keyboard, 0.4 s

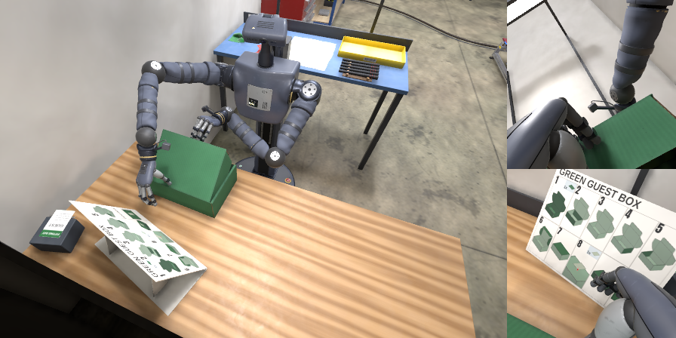R -343 823 568, 33 94 -11, -37 3 -93, 89, tips 15 -5 125, 21 100 126, 4 99 125, -13 100 121, -28 98 106. L -234 725 782, -49 40 -78, 15 92 37, 52, tips 6 18 120, 19 -49 125, 4 -49 124, -13 -50 121, -29 -49 109. Base. Camera 962, 2 76 65, 100 -2 0

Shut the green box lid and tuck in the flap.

R> w1 k1 z6 thumb 0 -1 0 L> d2 f6 w3 i1 q1 l1 ring -1 -1 0
